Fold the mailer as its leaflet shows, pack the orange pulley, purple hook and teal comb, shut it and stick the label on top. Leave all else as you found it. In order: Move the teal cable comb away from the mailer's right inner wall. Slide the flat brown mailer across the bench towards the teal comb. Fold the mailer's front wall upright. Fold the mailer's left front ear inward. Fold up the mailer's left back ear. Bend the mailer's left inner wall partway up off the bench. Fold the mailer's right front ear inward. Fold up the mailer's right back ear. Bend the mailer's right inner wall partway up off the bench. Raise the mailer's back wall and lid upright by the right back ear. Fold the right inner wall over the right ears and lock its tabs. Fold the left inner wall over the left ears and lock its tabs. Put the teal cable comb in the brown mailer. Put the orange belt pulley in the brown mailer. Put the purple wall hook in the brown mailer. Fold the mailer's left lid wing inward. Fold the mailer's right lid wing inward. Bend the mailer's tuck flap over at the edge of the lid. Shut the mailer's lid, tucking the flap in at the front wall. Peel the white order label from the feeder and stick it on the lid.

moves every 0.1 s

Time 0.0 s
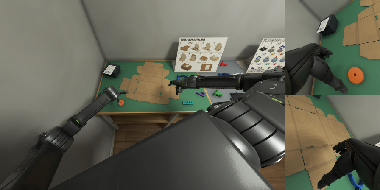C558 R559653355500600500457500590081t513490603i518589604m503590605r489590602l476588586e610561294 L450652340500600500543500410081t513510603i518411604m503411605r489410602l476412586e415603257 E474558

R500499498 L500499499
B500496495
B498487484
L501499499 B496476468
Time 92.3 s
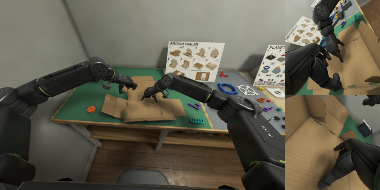C547 R510625348502600500402502519061t512490603i513589604m505537563r492534556l483533550e586577296 L480597341505600502408506462025t513487590i513435592m505463562r491467556l482468550e395563291 E502547

R544502484500506501500t500507501i500492501 L513538500t499508505i499491505
R562502477500509501500t500510498i500489496e553497464 L520553501499500502500t499511510i499486511
R568503473500511501500t500511494i500488491e556494457 L523559501499500503500t500512512i500490511
R565502468500516501500i500489487 L523560501499500503500t501507508
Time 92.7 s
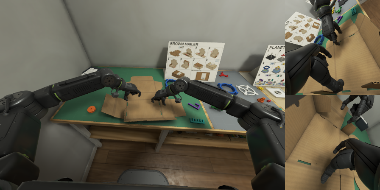C547 R528626342501600500404501529039t514504603i513573598m505537563r492534556l483533550e600576286 L486613342503600501408503462046t513500602i512420603m505463562r491467556l482468550e399569293 E502547

R559502463500520501500i500490491 L520559501499500503500t500503504i500498503
R551502458500523501500i500497495 L515551500t500501501
R543502454500524501500t499497490i500498499 L508541500500500502500
R530505448502524503500t499501488i500499500 L503529499
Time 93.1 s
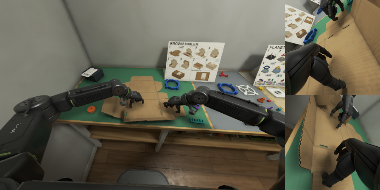C547 R544627329500600501415499552034t513505598i513567592m505537563r492534556l483533550e616573269 L490629342500600500408500462048t513502604i512419605m505463562r491467556l482468550e405577296 E502547

R515507447504523506500t500508491i500498500 L501521499
R492515463507517510500t500506500i501493498m500500499r500500499l500500499 L500516499
R474519486509510512500t500499500i500499500l499500500 L499517499
R471511512504504508500t500502498l499500500
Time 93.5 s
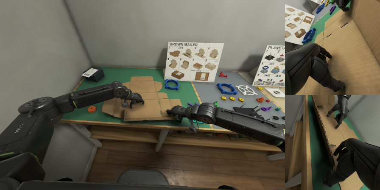C547 R542632321491599510426487566028t513510594i514563591m505537562r492534555l482533550e622573258 L491631344501600501408501462049t512503603i511420605m505463562r491467556l482468550e406579298 E502547

R477497530498502501500t500500497l500500501 L498517500i502499500
R481485539492500496500t500503497m500500501r500500501l501500500
R475481540488500495500i500501500e474497550 Li503499500
R464484534485499498500e469499551 Lt502497501
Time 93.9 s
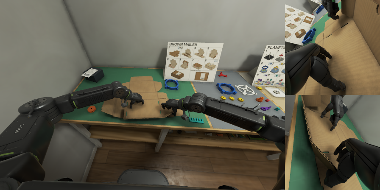C547 R537628330492600504427492567026t511512590i513565592m505537563r492534556l482533550e615576269 L490631344501600501408501462050t511504603i511421605m505463562r491467556l482468550e405579298 E502547

R456488524484499502500t504502500 Li504497500
R453494512484499507500t505501500 Lt502496501
R454498502485500510500 Lt501496501
R460504492487500511500 Lt501495501
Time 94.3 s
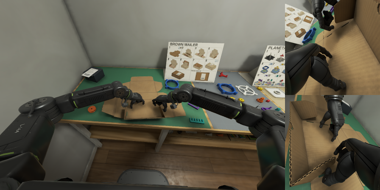C547 R522626334486598484426500567026t515513590i513566592m505537563r492534556l482533550e606578281 L491631344500600501408501462050t513504604i513420605m505463562r491467556l482468550e407579297 E502547

R467509486489500510500t501501500 Li503497500
R474512481490500508500
R478513480492500507500t500501500
R485510484494500505500 Lt500495501
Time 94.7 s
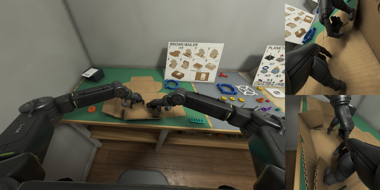C547 R513629328477594474426500567025t514514590i513566592m505537563r492534556l482533550e603582283 L491631344500600501408501461049t513503604i513420605m505463562r491467556l482468550e407579297 E502547

R492506491t500501500
Rt499500500 Lt500494501
Li502497500
hold
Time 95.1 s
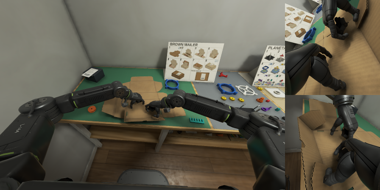C547 R512630326475593472426500567025t513514590i513566592m505537563r492534556l482533550e602583283 L491632344500600501408500461049t513503604i513420604m505463562r491467556l482468550e407579298 E502547

hold
R504496521506498497500
R509492542512496494500 Lt500494500i502497500
R514488558517493493500
R520486562518491493500e488487517 Lt500493500
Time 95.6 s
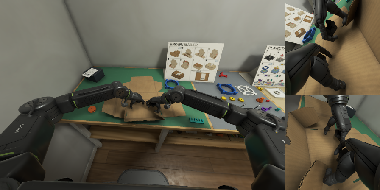C547 R514628336480596480423497564025t513514590i513566592m505537563r492534556l482533550e600582286 L491632344500600501408500461049t513502604i513419604m505463562r491467556l482468550e407579298 E502547

R529487560518488495500
R538488557517485497500
R545495552514483499500
R550501548512482500500 Li502499500
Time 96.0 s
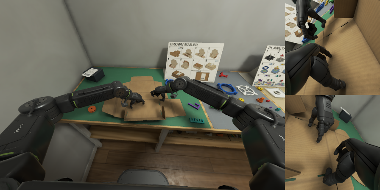C547 R525624354486599496414490551025t513514590i513566592m505537563r492534556l482533550e598579289 L491631344500600501408500461049t513502604i513418604m505463562r491467556l482468550e407579298 E502547

R553510544510482499500 Lt499495500
R551516540509483499500
R537521529507487499500 Li502500500
R521523516
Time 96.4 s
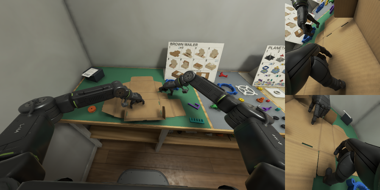C547 R540628367487599503406486533025t513514590i513566592m505537563r492534556l482533550e592581292 L491631344500600500408500461049t513502604i513418604m505463562r491467556l482468550e407579297 E502547

R508525507 Lt499495500i502500501
R501523503
R497517502 Lt499494500i502500501
R494510501 Lt498493500
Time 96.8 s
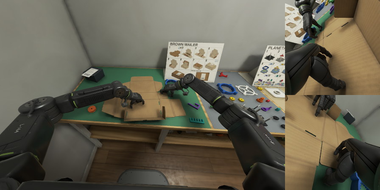C547 R542634369487599504406486530025t513514590i513566592m505537563r492534556l482533550e589584293 L491631344500600501408500461049t513502604i513418605m505463562r491467556l482468550e407579298 E502547

R493505500
R492504500 Lt499492500i502501500
R494499501
R495492501t501499501 Li502501501
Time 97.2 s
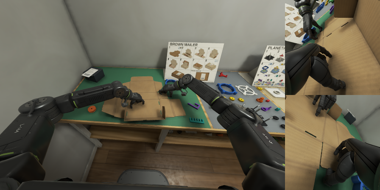C547 R540635369488599505405487530026t512513590i513566592m505537563r492534556l482533550e588584293 L491631344500600501408500461049t513502604i512418604m505463562r491467556l482468550e407579298 E502547

R494482502e504490502 Lt499491500
R491473502e505485504 Lt499490500i502501501
R485470502
R479470501t502503498 Lt499489501
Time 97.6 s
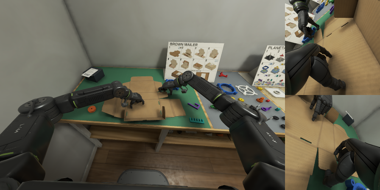C547 R538628369488599505405487530029t513510592i513566592m505537563r492534556l482533550e590581294 L490631344500600501408500461049t513502604i512419605m505463562r491467556l482468550e406579298 E502547

R472474500
R466480500t502505498 Li503501501
R460491500499500500500t502504498 Li503501501
R457503500499500498500t502504499
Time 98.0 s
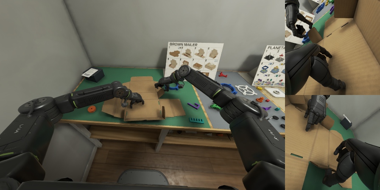C547 R530619369488599505405487530026t514513590i513566592m505537563r492534556l482533550e588577297 L490631344500600501408501461049t512503604i512419605m505463562r491467556l482468550e406579298 E502547

R455516499498500496500t501503499
R456527500497500493500 Li504501500
R462528501497500493500t500498501
R468526500498500493500 Li503502500
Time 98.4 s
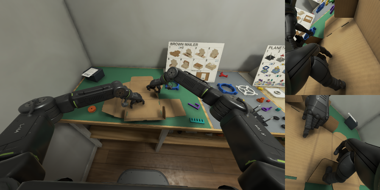C547 R518623368493600502405493530023t515516589i513566592m505537563r492534556l482533550e579578300 L491631344500600501408500461049t513502604i513419605m505463562r491467556l482468550e407579297 E502547

R475526499498500494500t499498501
R480526499499500496500t500498501
R487519500t499499501e486503504
R493511500500500499500 Li502503501
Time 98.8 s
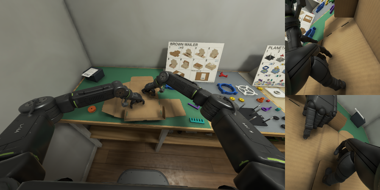C547 R509632368500600500405500530026t514513590i513566592m505537563r492534556l482533550e572580302 L491631344500600500408500461049t513502604i513418604m505463562r491467556l482468550e407579298 E502547

R498505501 Li502503502
hold
hold
hold
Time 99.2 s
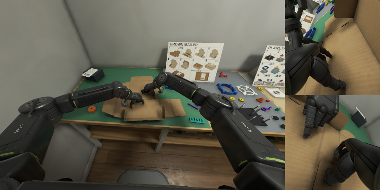C547 R509633368500600500405500530026t513513590i513566592m505537563r492534556l482533550e571580302 L491631344500600501408501461049t513502604i513419605m505463562r491467556l482468550e407579298 E502547

R501483502500500502500
R503463501501500503500
R513446499501500505500
R525444495501500505500
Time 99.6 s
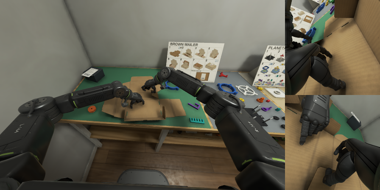C547 R511621368497600501405497530026t513513591i513566592m505537563r492534556l482533550e575577302 L491631344500600501408501461049t513502604i513419605m505463562r491467556l482468550e407579297 E502547

R541457489501500505500 Li502503500
R553475483501500505500e552492477
R561493479501500504500
R564505477500500503500
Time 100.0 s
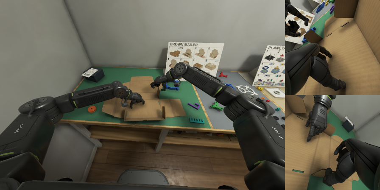C547 R526613362492600503405492530026t513513591i513566592m505537563r492534556l482533550e590574296 L491631344500600500408500461049t513503604i513419604m505463562r491467556l482468550e407579297 E502547

R565512476500500503500
R565517474500500503500
R563521473
R561526472
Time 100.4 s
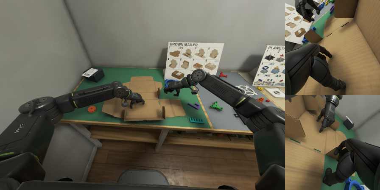C547 R547618354489599504405488530026t513513591i513566592m505537563r492534556l482533550e605576284 L491632344500600501408500461049t513503604i513419604m505463562r491467556l482468550e407579298 E502547

R557531472e531503461
R551534473
R536533480 Li502503502
R520530488
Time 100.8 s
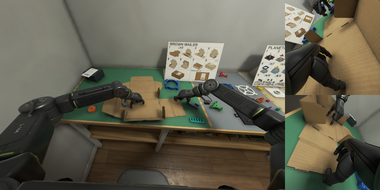C547 R561628346489599504405488530026t513513591i513566592m505537563r492534556l482533550e613578272 L491631344500600501408501461049t513503604i512419605m505463562r491467556l482468550e406579298 E502547

R507527495
R500524499
R496518500500499500500
R493510501
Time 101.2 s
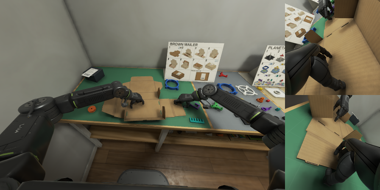C547 R562634345489599504405488530026t513513591i513566592m505537563r492534556l482533550e613580271 L491631344501600501408501461049t513503604i512419605m505463562r491467556l482468550e406579297 E502547

R492505501
R490503501500500502500 Li503503500
R493500502502500508500
R496496502504500514500
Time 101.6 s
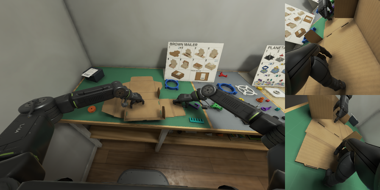C547 R560634345485599505406484529027t512512591i513566592m505537563r492534556l482533550e613581271 L491631344500600501408500461049t512503604i512420604m505463562r491467556l482468550e406579298 E502547

R497494502505500517500
R498493502504500516500t501502499
R497492502504500514500 Li503502501
R497491502504500513500t501504498
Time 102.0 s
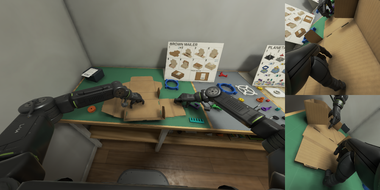C547 R560632345469595510410468528028t513511591i513566592m505537563r492534556l482533550e613584268 L490631344500600501408500461049t512503604i512420604m505463562r491467556l482468550e406579297 E502547

R496487502504500514500
R494483501504500514500
R490479501503500511500t502504498
R487478501t502504499e503495499
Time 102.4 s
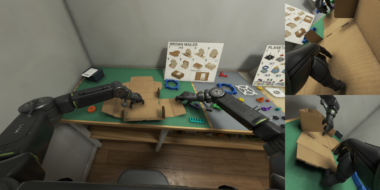C547 R559627345458590514414456527027t513512590i513566592m505537563r492534556l482533550e614585266 L490631344500600501408501461049t512503604i512420604m505463562r491467556l482468550e406579298 E502547

R483479501t501504499
R482482501t501504499 Li504501501
R490492501
R502503502t502502500
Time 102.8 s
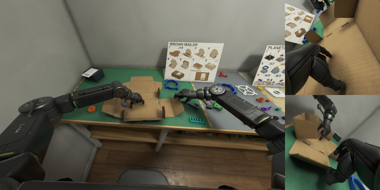C547 R555621345456589514415454526023t514515589i513566592m505537563r492534556l482533550e615583266 L491631344500600501408500461049t513503604i513419604m505463562r491467556l482468550e406579298 E502547

R510511502499500498500t502501500
R512516502498500496500t501500500
R511517502498500494500
R510518502498500493500
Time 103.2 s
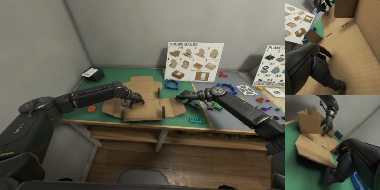C547 R559625345459590513414457527024t515515590i513566592m505537563r492534556l482533550e615584266 L491631344500600501408500461049t513503604i513419604m505463562r491467556l482468550e406579297 E502547

R508518502497500491500t500499501
R506519502497500490500
R504519502496500489500t499499501
R503518502497500490500t499499500
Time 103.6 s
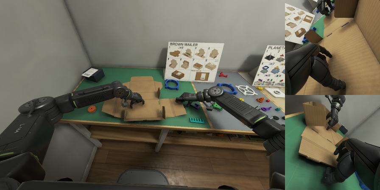C547 R562630345468594510410466528025t514514590i513566592m505537563r492534556l482533550e614584267 L491631344500600501408500461049t513503604i513419604m505463562r491467556l482468550e406579298 E502547

R502514502t499499500
R501508502499500496500 Li503502501
hold
hold
